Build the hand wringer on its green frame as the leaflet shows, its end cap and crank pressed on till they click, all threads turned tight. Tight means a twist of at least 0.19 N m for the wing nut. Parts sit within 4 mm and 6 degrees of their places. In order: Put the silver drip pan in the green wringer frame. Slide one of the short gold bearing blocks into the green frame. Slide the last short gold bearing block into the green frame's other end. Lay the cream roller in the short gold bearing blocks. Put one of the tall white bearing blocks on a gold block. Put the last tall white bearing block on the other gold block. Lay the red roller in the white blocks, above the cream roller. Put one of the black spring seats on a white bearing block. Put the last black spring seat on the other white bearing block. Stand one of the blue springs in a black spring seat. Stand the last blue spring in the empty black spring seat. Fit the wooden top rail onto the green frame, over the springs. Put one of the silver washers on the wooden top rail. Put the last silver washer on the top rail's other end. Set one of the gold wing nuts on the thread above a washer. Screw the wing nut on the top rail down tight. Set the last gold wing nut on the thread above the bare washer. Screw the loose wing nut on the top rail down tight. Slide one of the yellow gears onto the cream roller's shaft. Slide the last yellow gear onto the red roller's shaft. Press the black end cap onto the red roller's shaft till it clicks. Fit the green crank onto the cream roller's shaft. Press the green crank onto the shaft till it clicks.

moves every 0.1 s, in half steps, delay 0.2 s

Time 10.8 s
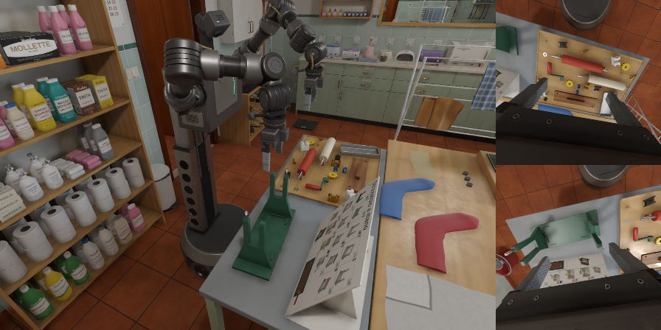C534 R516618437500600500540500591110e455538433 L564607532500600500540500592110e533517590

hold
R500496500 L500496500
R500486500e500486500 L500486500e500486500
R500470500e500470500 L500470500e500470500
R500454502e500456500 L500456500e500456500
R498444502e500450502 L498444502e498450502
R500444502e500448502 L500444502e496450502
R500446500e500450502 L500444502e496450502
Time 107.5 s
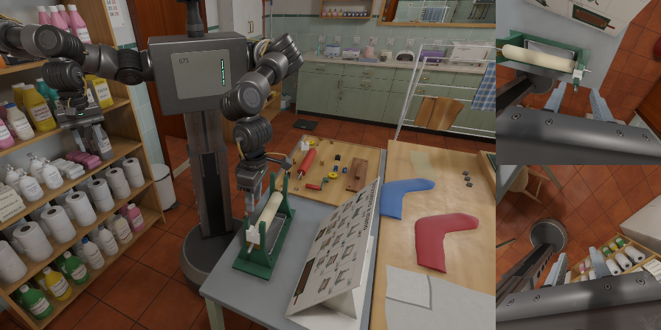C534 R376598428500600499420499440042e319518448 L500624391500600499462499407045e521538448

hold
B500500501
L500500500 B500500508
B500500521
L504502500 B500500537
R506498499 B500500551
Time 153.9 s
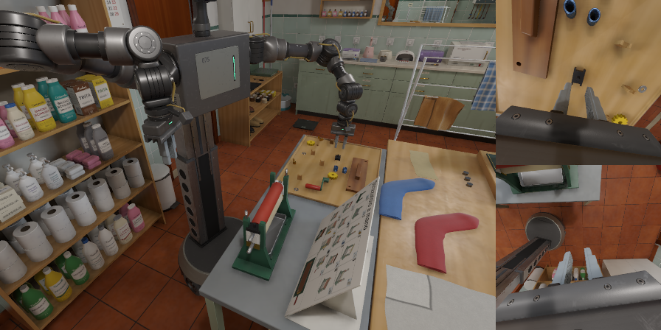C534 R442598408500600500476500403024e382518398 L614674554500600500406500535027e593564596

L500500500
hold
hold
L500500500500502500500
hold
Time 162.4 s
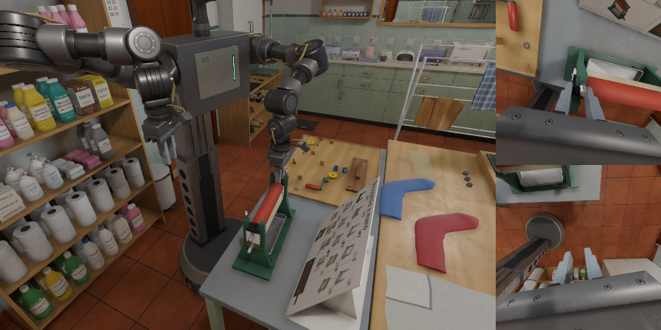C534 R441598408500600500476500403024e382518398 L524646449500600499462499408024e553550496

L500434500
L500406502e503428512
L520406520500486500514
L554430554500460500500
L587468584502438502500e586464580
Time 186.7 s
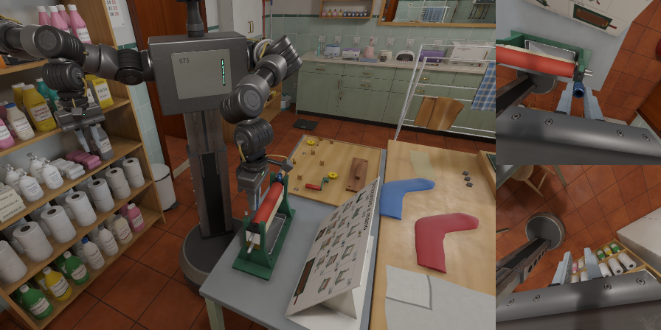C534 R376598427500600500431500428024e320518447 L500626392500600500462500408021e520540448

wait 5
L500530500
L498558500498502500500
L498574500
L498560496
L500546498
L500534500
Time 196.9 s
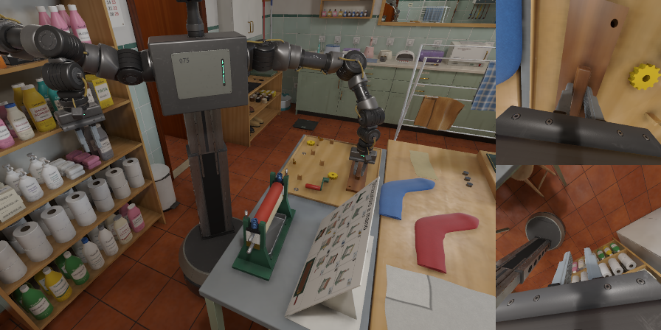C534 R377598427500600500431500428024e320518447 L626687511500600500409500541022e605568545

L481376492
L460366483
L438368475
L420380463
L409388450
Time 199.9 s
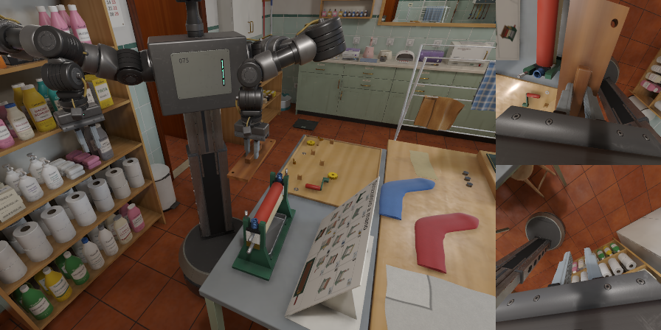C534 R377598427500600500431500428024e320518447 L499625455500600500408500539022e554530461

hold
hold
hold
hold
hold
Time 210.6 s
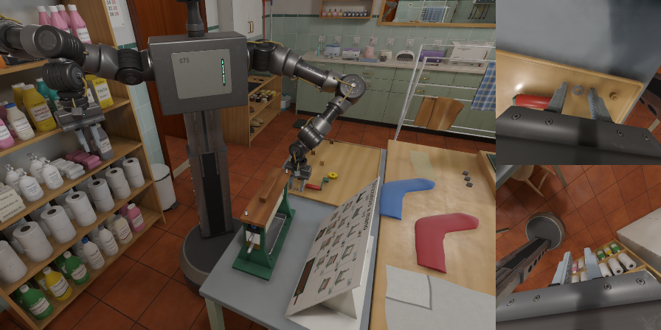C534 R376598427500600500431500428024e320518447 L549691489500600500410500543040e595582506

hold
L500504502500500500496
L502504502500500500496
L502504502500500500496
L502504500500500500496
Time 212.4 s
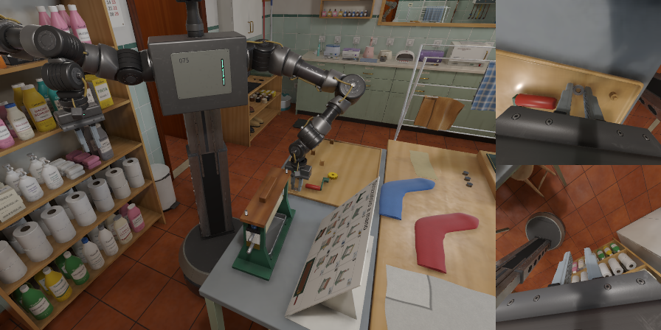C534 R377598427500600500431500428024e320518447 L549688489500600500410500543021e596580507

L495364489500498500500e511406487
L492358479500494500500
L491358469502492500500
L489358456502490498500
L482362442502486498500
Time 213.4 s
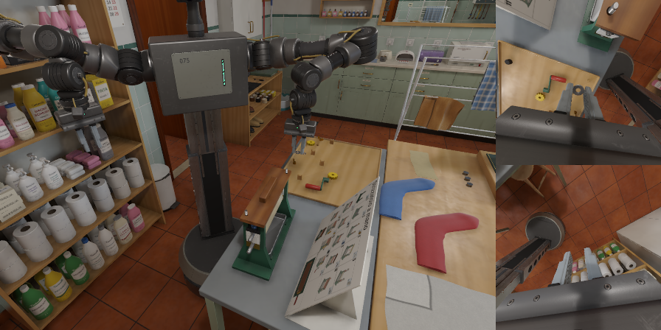C534 R377598427500600500431500428024e320518447 L542628471500600500404500528021e590532494

L430438388500462500500
L418450386500458500500
L412470388498454500500
L408486385498452500500
L415502380498454500500
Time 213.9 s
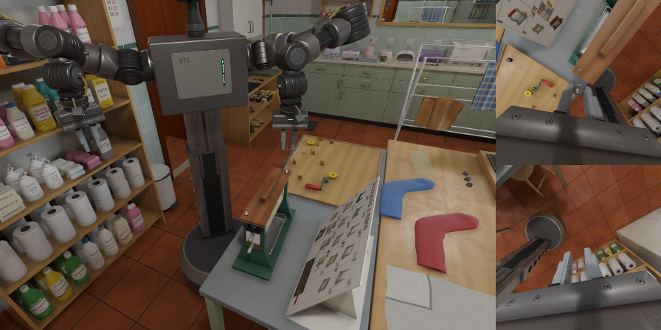C534 R377598427500600500431500428024e320518447 L526612444500600500400500497021e570521475

L421514376498456502500e390520423
L426526373498458502500
L429536375498460500500
L434544384498462500500
L442546393498464500500
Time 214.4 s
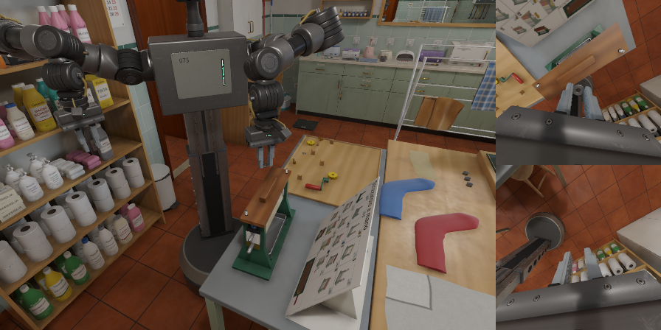C534 R377598427500600500431500428024e320518447 L505613415499600501408500460021e542527456

L455544418496472500500
L470538442496482498500
L487524470498490498500
hold
hold
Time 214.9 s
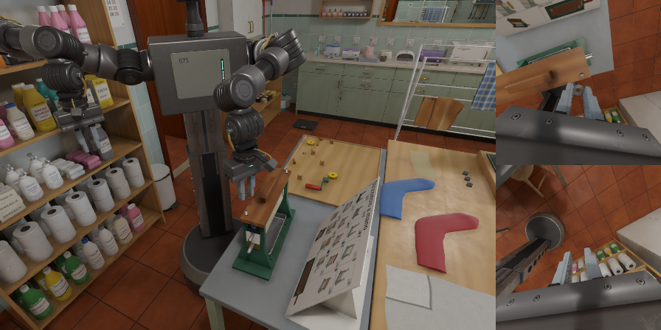C534 R376598427500600500431500428024e320518447 L493623394500600500420500440021e519538449

hold
hold
hold
hold
hold
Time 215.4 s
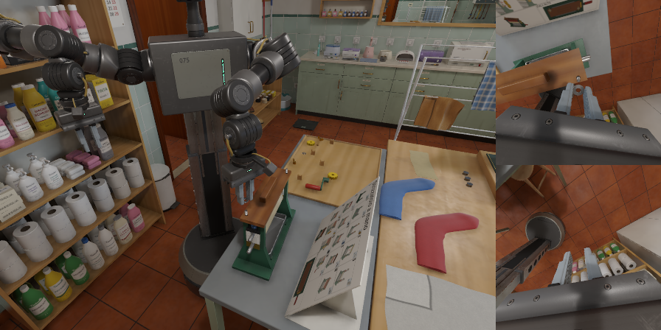C534 R377598427500600500431500428024e320518447 L494624394500600500421500439021e519538448

hold
hold
hold
L502502500
hold
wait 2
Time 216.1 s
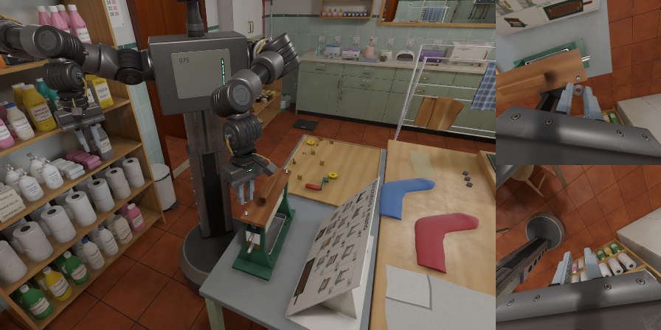C534 R376598427500600500431500428024e320518447 L494624394500600500421500439021e519539448

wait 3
L502522500
L502544498
L502550498
L502540498
L500530500
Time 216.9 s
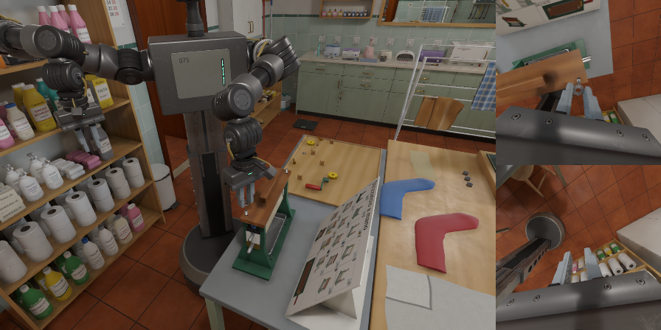C534 R376598427500600500431500428024e320518447 L494629394500600500421500439021e519543448

L500526502
L500524500498500500500
L500522500
L500516500
hold
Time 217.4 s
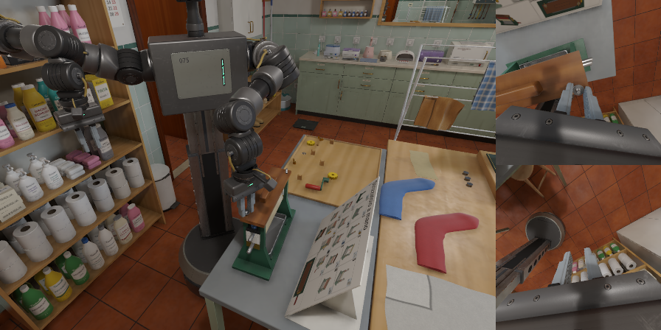C534 R376598427500600500431500428024e320518447 L494636394500600499421500439021e519547447

hold
L500504502500500500515
hold
hold
hold
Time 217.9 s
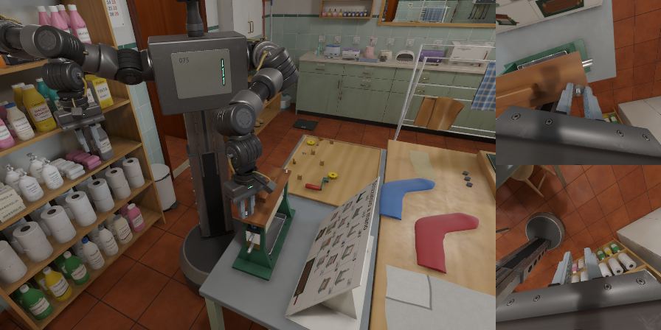C534 R376598427500600500431500428024e320518447 L494637394501600499421500439021e519547447

L504504502
hold
L504490502
L504464502
L502438500500500502503
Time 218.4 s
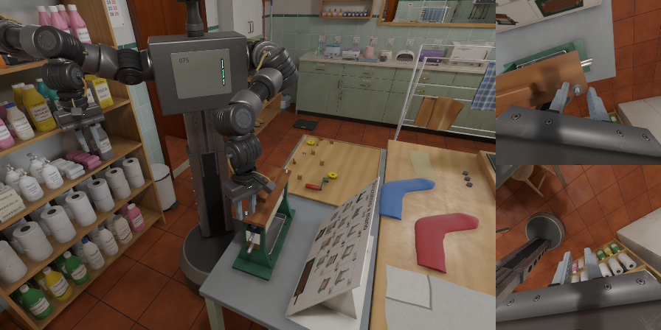C534 R376598427500600500431500428024e320518447 L494637394500600499421500439036e519547447

L500428500
L500444502
L500470502
hold
hold
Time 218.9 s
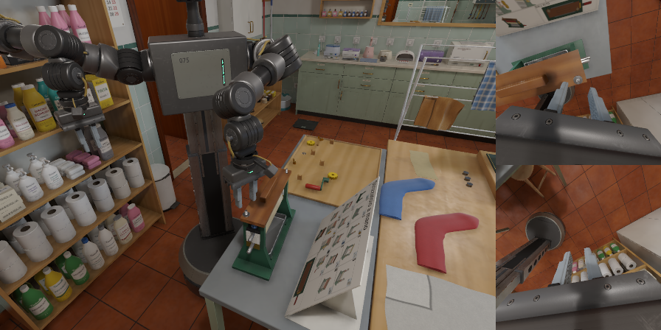C534 R376598427500600500431500428024e320518447 L494624394500600499421499439039e520539449

hold
L500500500
hold
hold
hold
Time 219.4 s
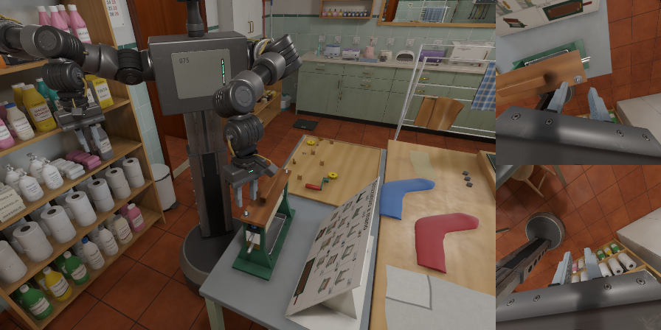C534 R377598427500600500431500428024e320518447 L494624394500600499421499439039e520539448

B500500501
B500500508
B500500521
L504500500 B500500537
R506498499 B500500551
L508500501 B500500562
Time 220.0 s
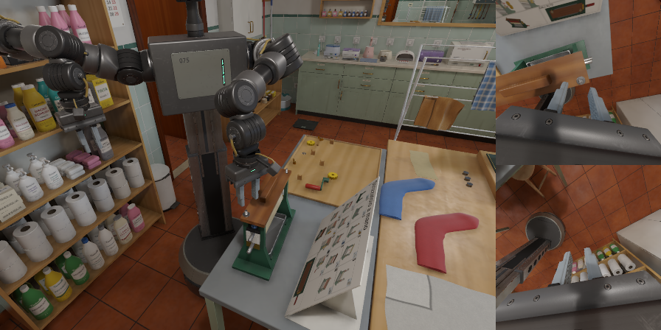C534 R380598425500600500433500426024e325518440 L499624396500600499423500436039e525539453

L506500503 B500500571
R504500500 L504500502 B500500575
R502500502 B500500577
L500498502 B500500575
B500500569
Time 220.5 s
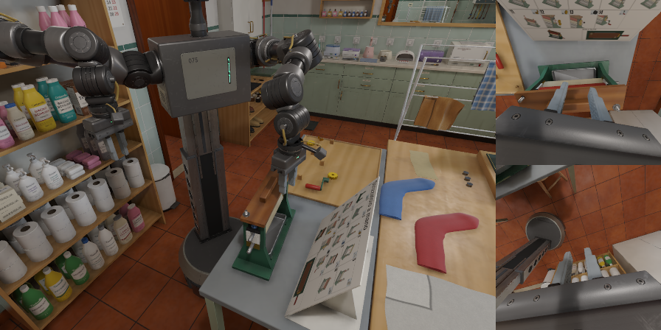C534 R410598413500600500453500412024e354518414 L532624413500600499440499420039e544539475

B500500559
L498500500 B500500547
R496500500 B500500532
R494500499 L494498497 B500500516
R492500499 L492498495
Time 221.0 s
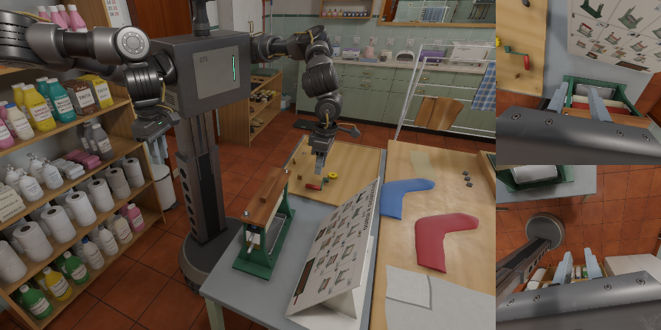C534 R438598409500600500473500404024e380518399 L558624435500600499459499409039e555539496

hold
R496500500
hold
hold
hold
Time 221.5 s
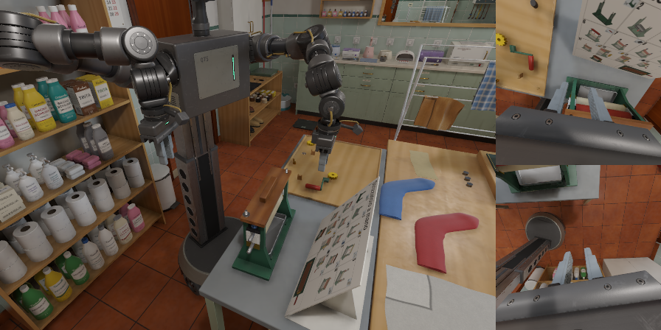C534 R439598408500600500474500403024e380518398 L558624436500600499460499408039e554539496

hold
hold
L503510530500496500500
L507522565500492500500
L512536608500488500500
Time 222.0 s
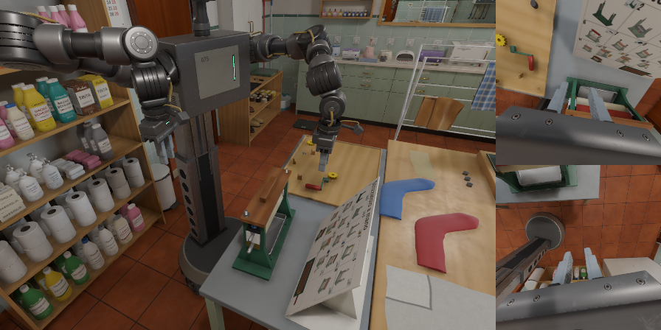C534 R439598408500600500474500403024e380518398 L558624436500600499460499408039e556539497

L514544630500488500500e604512598
L516548643500486502500e595504605
L514550646500484502500e583506606
L512550646500484502500
L514554644502484500500
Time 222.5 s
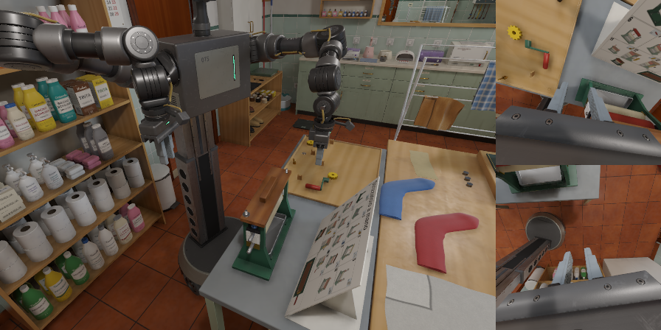C534 R440598409500600500474500403024e380518398 L561634463500600499470499405039e579541520

L529556640502484500500
L543560636502482502500
L558562631500482502500
L562560630500484500500
L554556633502484500500
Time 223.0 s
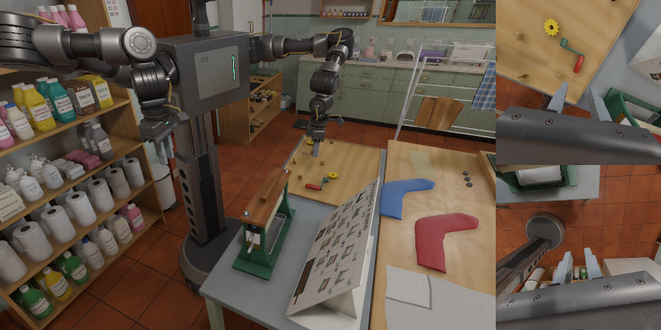C534 R439598408500600500474500403024e380518398 L568647497500600499484499401039e593550548

L539552637502484500500
L520552643500486500500
L506548644500488500500
L494550646500488500500
L486550645500488500500
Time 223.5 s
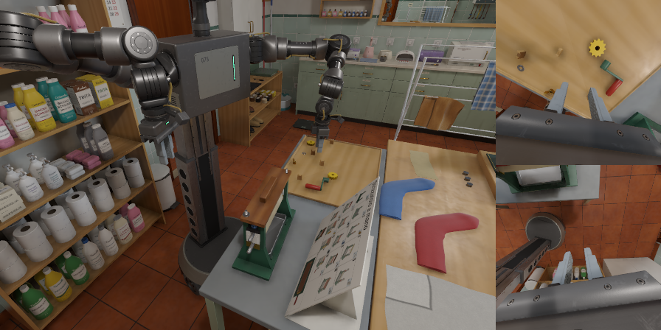C534 R439598408500600500474500403024e380518398 L578660529500600499496499400039e596559581

L475552638500488500500
L469548619500488500500e459534618
L470544591
L477536564500494500500
L486522533
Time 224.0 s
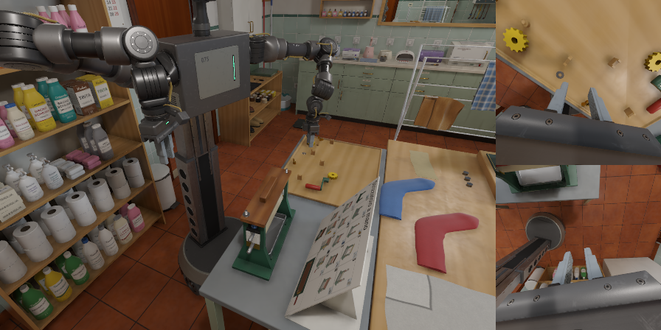C534 R439598409500600500474500403024e380518398 L573672562500600499506499400039e588567611

L495510511
hold
L500500498
hold
hold
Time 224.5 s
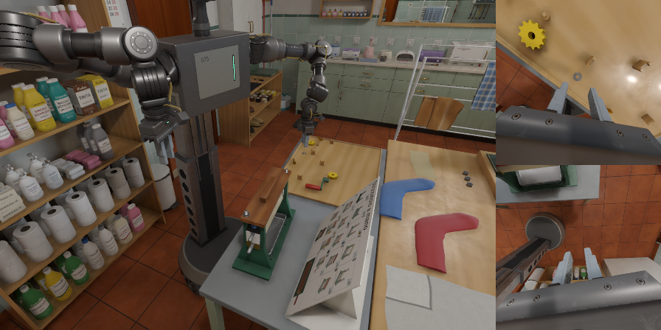C534 R439598408500600500474500403024e380518398 L570676568500600499508499400039e587568614

hold
L498500498
hold
hold
hold
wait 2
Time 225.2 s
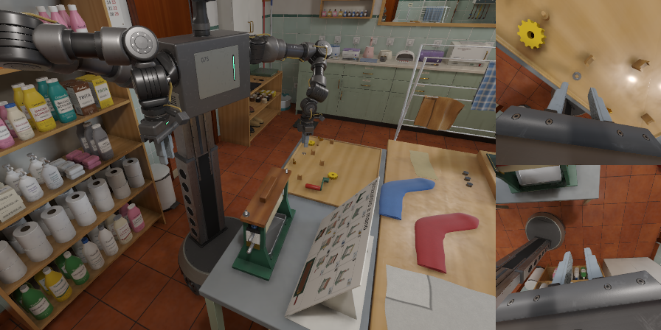C534 R439598408500600500474500403024e380518398 L570676567500600499508499400039e587568614

hold
L504526502502500498500
L505552507
L505566507
L504558504
L502546502
L500532500
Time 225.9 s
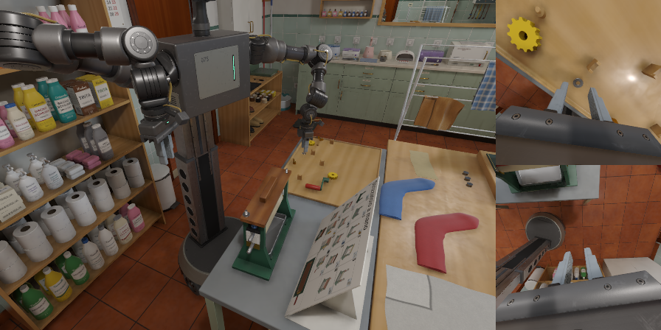C534 R439598408500600500474500403024e380518398 L571687568500600500508500400039e587574610

L500518500
hold
hold
L498504500500500500496
hold
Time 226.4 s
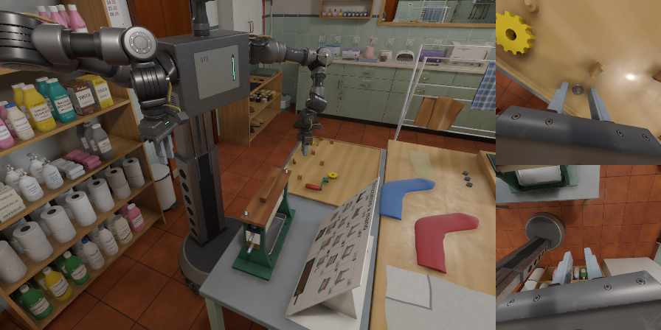C534 R439598408500600500474500403024e380518398 L571691568501600500508500400039e587576609

hold
L500504500500500500496
hold
L500504500500500500496
hold
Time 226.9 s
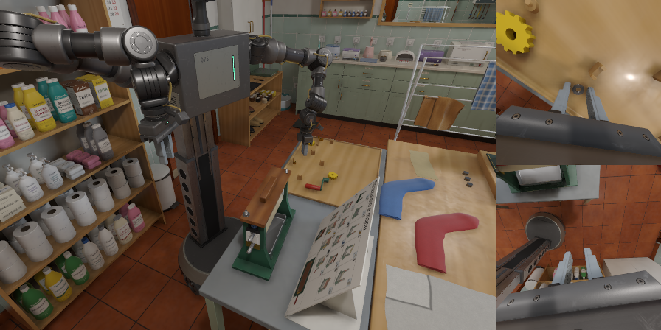C534 R439598408500600500474500403024e380518398 L571691568501600500508500400031e587576609

L500504500500500500496
hold
L500504500500500500496
hold
L500504500500500500496
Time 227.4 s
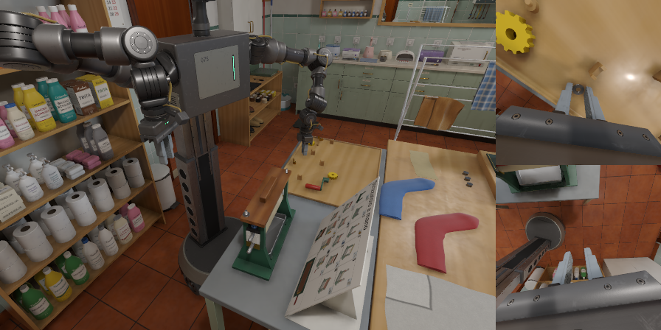C534 R439598408500600500474500403024e380518398 L571691568501600500508500400022e587576609

hold
L500504500500500500496
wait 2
L500474500500500500490
L503444494
L512424461500508500500e513460489
L521424422500516502500e528462449
L523426386502522500500
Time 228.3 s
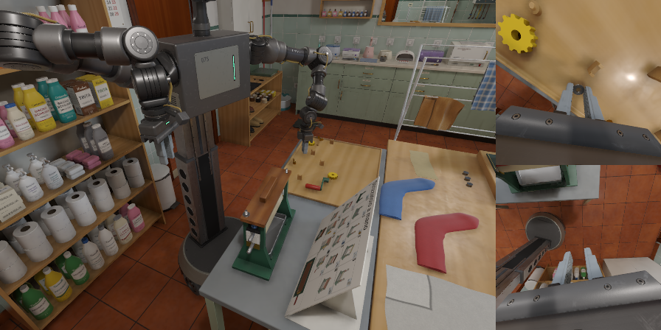C534 R440598408500600500474500403024e380518398 L572684568501600500508500400021e588572611

L517428367502524500500
L504432356502526500500
L494436356502526500500
L480438359500526500500
L471438362500524500500e504464358
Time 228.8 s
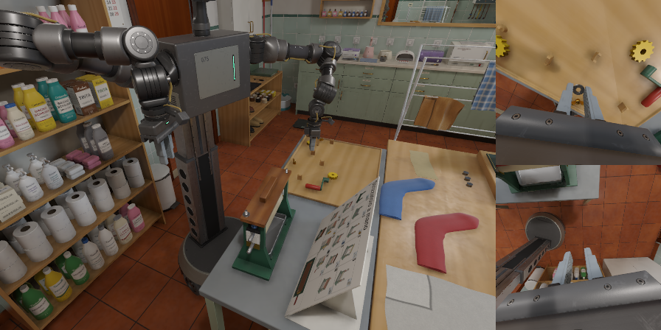C534 R439598408500600500474500403024e380518398 L575667539500600500489500401021e596565583

L459438363500526500500e494458356
L453438366500526500500e482454355
L440438373500528500500
L429436379500528500500
L413432394500530500500e448434369
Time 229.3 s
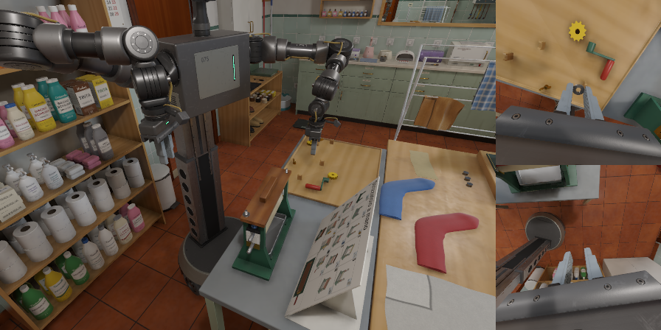C534 R439598408500600500474500403024e380518399 L566653506500600500468500405021e593555549

L406428405500532500500e437426376
L404424407500536500500e432426388
L406426401500536502500e423430397
L424432389500536502500e414426404
L439438377500534500500e408438409
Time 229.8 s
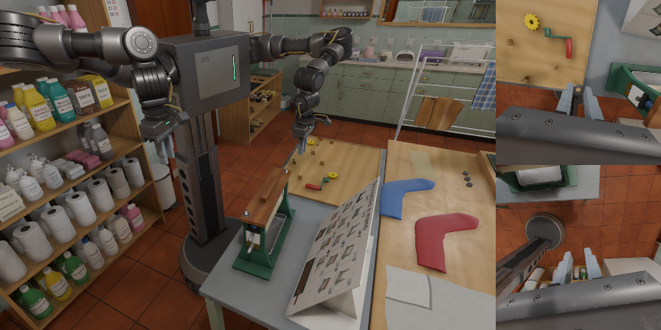C534 R439598408500600500474500403024e380518398 L545636481501600500444501417021e579539520

L452450372498532500500e407462415
L459464381498528500500
L468486406498522500500
L479506435498516500500
L491512469
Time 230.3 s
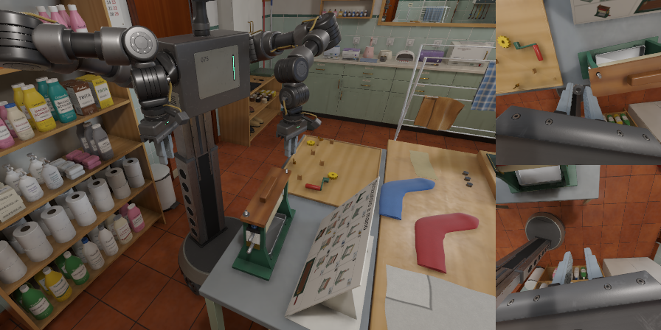C534 R439598408500600500474500403024e380518398 L532623452500600500424501435021e557530501

L499506490
hold
L500500502
hold
hold
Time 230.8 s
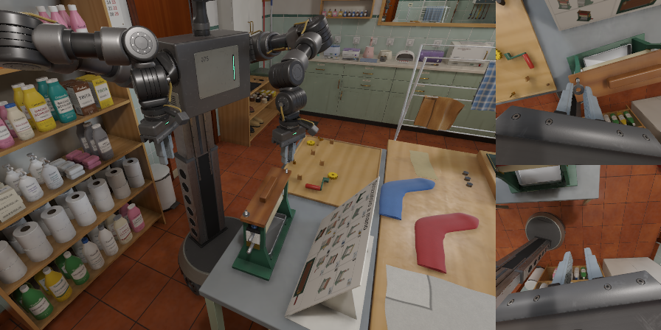C534 R439598408500600500474500403024e380518398 L530625446501600500421500439021e554532498

hold
hold
hold
hold
hold
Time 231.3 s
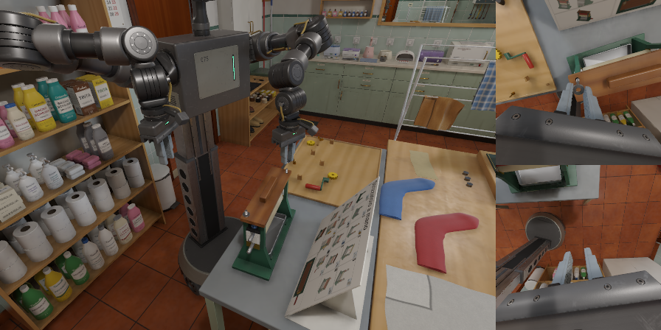C534 R439598408500600500474500403024e380518398 L530625446501600500421500439021e554532498

hold
L502500500
hold
L502500502
hold
hold
